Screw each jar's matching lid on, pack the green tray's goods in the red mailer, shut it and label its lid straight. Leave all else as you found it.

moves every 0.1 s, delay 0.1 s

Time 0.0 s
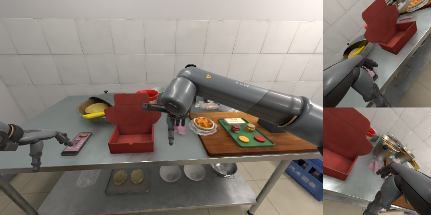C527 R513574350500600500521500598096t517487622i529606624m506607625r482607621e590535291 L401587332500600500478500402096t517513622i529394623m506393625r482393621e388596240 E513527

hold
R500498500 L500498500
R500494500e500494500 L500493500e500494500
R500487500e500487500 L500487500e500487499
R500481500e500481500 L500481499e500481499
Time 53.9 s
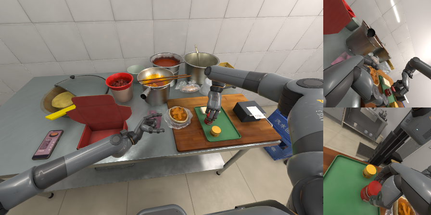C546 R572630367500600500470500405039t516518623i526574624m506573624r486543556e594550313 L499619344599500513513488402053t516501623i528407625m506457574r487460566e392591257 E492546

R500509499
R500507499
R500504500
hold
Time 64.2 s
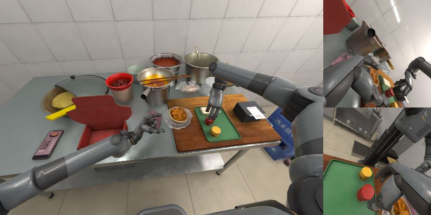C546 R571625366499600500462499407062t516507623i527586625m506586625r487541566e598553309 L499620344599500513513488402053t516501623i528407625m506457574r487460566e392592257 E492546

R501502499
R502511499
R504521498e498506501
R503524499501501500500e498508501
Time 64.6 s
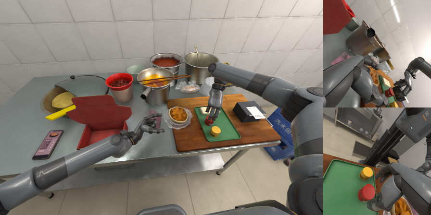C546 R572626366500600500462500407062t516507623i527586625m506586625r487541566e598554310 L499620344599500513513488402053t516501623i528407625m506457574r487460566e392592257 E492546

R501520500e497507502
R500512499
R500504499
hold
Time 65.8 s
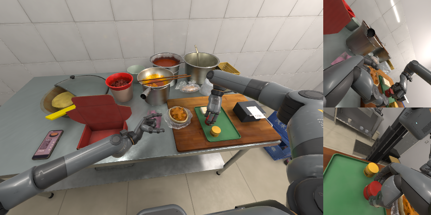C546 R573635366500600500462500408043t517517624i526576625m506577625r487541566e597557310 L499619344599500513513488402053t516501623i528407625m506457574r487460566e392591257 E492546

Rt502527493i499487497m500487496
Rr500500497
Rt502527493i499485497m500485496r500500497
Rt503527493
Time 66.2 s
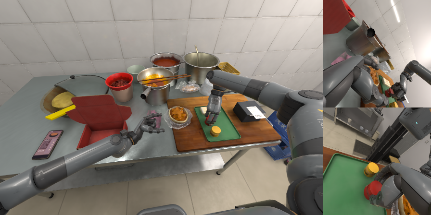C546 R573635366500600500462500408039t516520623i526575624m506576624r487541563e597557310 L499619344599500513513488402053t516501623i528407625m506457574r487460566e392591257 E492546

Rr500500497
hold
Rr500501497
R500501500
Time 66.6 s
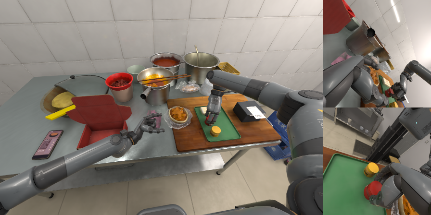C546 R573635366500600500462500408038t516520623i526574624m506575624r487541559e597557310 L499619344599500513513488402053t516501623i528407625m506457574r487460566e392591257 E492546

R500502500500503500500
R500502500500521500500i499487498r500501499
R501503501500540500500
R502502501500549500500
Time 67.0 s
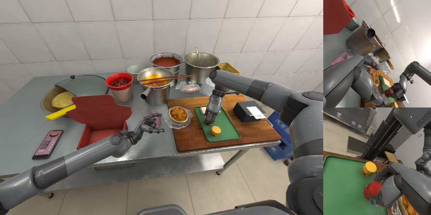C546 R573635366501600501443501418038t516520623i526575624m506576624r487542557e599557309 L499619344599500513513488402053t516501623i528407625m506457574r487460566e392591258 E492546

R503502500500551501500t504526493r500501499
R503503500500552501500
R502502500500552500500
R502502500500551500500t503525493m500486496
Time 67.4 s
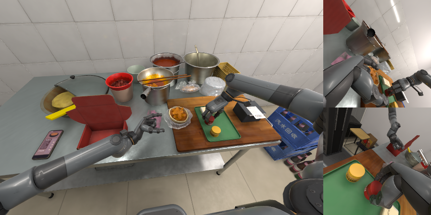C546 R572635366501600500402501479038t516520623i526575625m506576624r486543556e611554298 L499619344599500513513488402053t516501623i528407625m506457574r487460566e392591258 E492546

R503503499500552501500
R503503499500552501500
R505504499503548499500
R503511489503538497500
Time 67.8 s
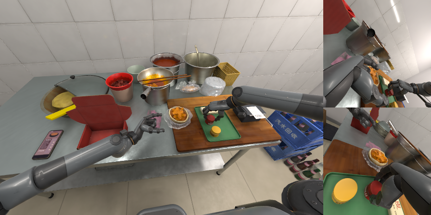C546 R573635366501600500414501552038t516521623i526575625m506576624r486543556e620545284 L499619344599500513513488402053t516501623i528407625m506457574r487460566e392591258 E492546

R504517478498531495500
R507512482497532490500
R507496500505540486500
R500490511508560496500
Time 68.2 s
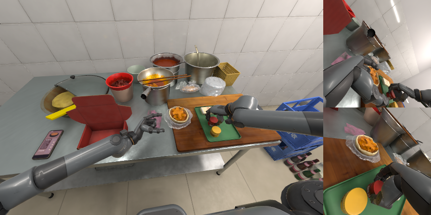C546 R575637362512599498449508586036t516522623i526573624m506578624r486543556e623541277 L499619344599500513513488402053t516501623i528407625m506457574r487460566e392591258 E492546

R491493512509579513500t502522495i499490498
R491500507508578515500i499491498
R496503503505564507500t502522495
R499503501502554501500t502521494i499492498m500486496
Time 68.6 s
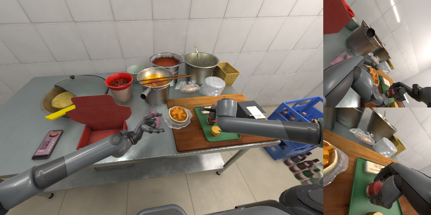C546 R573636365500600500547500588037t516521623i526572624m506577624r486543556e622552281 L499619344599500513513488402053t516501623i528407625m506457574r487460566e392591258 E492546

R500502500500552500500t502521495
R499503499499552500500t502520495i500493499
R498504499499551500500t502522494i499492498
R497504499499551500500m500485496
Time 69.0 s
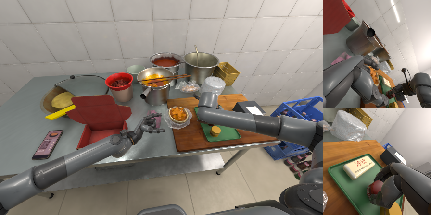C546 R573637366499600501595501530037t516522623i526572624m506577624r486543556e613566292 L499619344599500513513488402053t516501623i528407625m506457574r487460566e392591258 E492546

R498503499499551500500
R498503500499550500500t503524494i499490498m500484496
R498503501499534500500
R499502501499514499500m500483496
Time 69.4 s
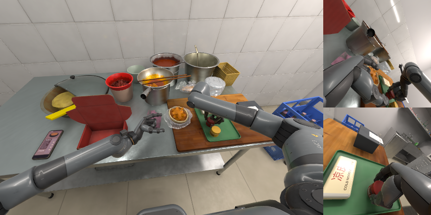C546 R573637366500600501592501460036t515522623i526572624m506577624r486543556e601576301 L499619344599500513513488402053t516501623i528407625m506457574r487460566e392591258 E492546

Rt504523494i499491498m500484496
hold
R500500500t504522494i500492498
hold
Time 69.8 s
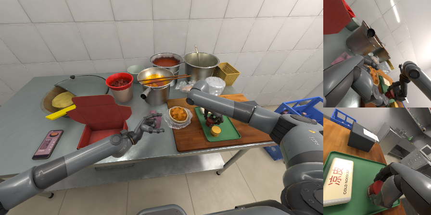C546 R572637366500600500589500455036t515522623i526572624m506577624r486543556e599574304 L499619344599500513513488402053t516501623i528407625m506457574r487460566e392591258 E492546

hold
hold
Rt503521495i500493499m500485497
Rt501510498i500496499m500493498
Rt499500500i500500499m500499500
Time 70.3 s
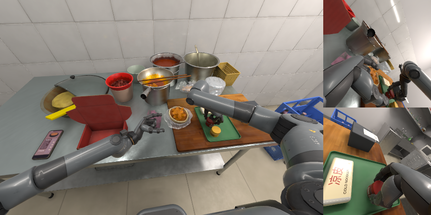C546 R572637365501600500589500455036t516522623i526572624m506577625r486543556e599573304 L499619344599500513513488402053t516501623i528407625m506457574r487460566e392591258 E492546

Rt500499500i500501500m500501500
Rt500499500i500502500m500502500
Rt501499500i500502501m500502500
Rt500497500i500503500m500503500
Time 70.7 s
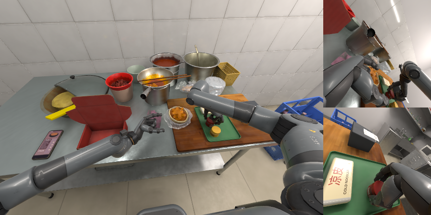C546 R572637365501600500589500455041t516520623i526574624m506580625r486543556e599573303 L499619344599500513513488402053t516501623i528407625m506457574r487460566e392591257 E492546

R500500500t501490500i501509500m500509500r500498504
Rt501489500i501510500m500511499r500499505
Rm500507499r500499505
Ri500504500m500499500r500499505
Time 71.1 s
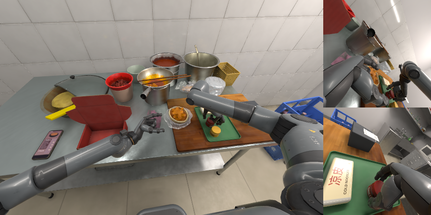C546 R573637365501600500589500455059t517510623i527583624m506589624r487542560e599573303 L499619344599500513513488402053t516501623i528407625m506457574r487460566e392591257 E492546

Rr500499505
Rr500499504
Rm500498500
Rm500499500
Rr500500501
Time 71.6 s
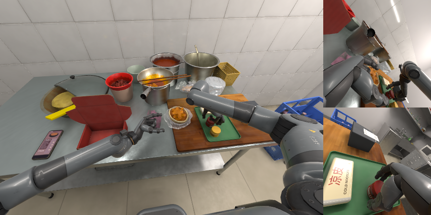C546 R572637365501600500589500455061t517508623i527586624m506586624r487540566e599573303 L499619344599500513513488402053t516501623i528407625m506457574r487460566e392591257 E492546

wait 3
R500494500e502492502
R500486500e505481504
R500481500500497501500e507480502
R499480500500493501500e507483500
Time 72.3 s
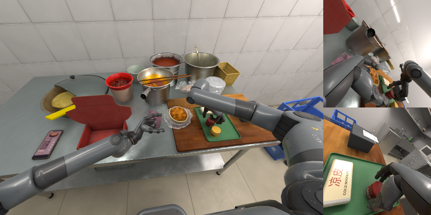C546 R573634365501600500589499455061t517508623i527586624m506586624r487541567e600569304 L499619344599500513513488402053t516501623i528407625m506457574r487460566e392591257 E492546

R499485500500481500500e511477497
R500492500500466500500e517475491
R501497499500456500500e521479484
R500499499500451500500
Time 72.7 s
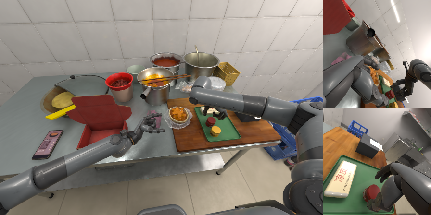C546 R572628366500600500598500482061t517508623i527586624m506586624r487541567e605560303 L499619344599500513513488402053t516501623i528407625m506457574r487460566e392591257 E492546

R500499499500450500500
R500499499500450500500
R500498499500450500500
R500498499500450500500
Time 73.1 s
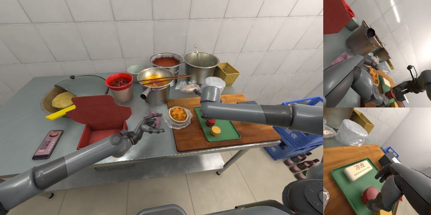C546 R572628365500600500585500553061t517508623i527586624m506586624r487541567e615553292 L499620344599500513513488402053t516501623i528407625m506457574r487460566e392591257 E492546

R500498499500450500500
R500498500500450501500
R500498500500450501500
R501498500500451501500
